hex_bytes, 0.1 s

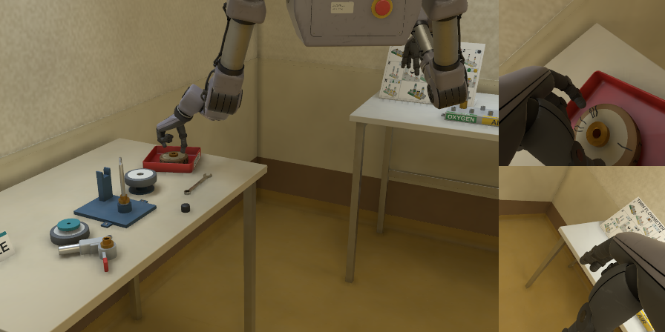R 548 412 1923, 0 100 0, -5 0 100, 96, tips 15 -12 123, 26 105 124, 5 106 125, -16 106 122, -40 102 103. L -268 675 1866, -2 100 1, 89 2 -45, 44, tips 15 -5 123, 24 -85 121, 5 -43 74, -11 -40 66, -27 -37 60. Base. Camera 737, 0 37 93, 100 0 0

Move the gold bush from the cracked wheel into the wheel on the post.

8008008008008008000008008008008008008008008008008008008008008008007FF800810800800800A708047D57C27FD80F7F1800800800800800800800800800800800800
